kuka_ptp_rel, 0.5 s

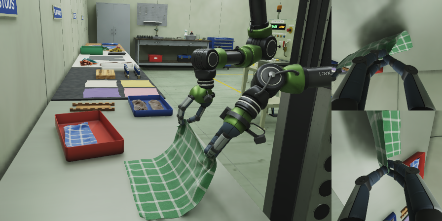R joints -27 -29 120 5 -94 26, 319 -120 980, 57 6 -82, 82 -1 57, 0, tips 0 -2 145, 12 6 147, -12 5 147. L joints -15 -39 122 -33 -48 -85, 324 163 988, 36 -36 -86, 61 79 -8, 0, tips 0 1 145, 12 -8 147, -12 -2 146. Torso joints 840. Base. Camera 618 836 1316, -22 -93 -29, -97 22 4

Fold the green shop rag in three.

R: PTP_REL {A1 -2.05, A2 -1.33, A3 -3.40, A4 3.16, A5 0.07, A6 2.05}
L: PTP_REL {A1 -11.58, A2 -1.75, A3 -3.63, A4 -6.89, A5 -7.00, A6 14.05}
L: GRIP(0.2)
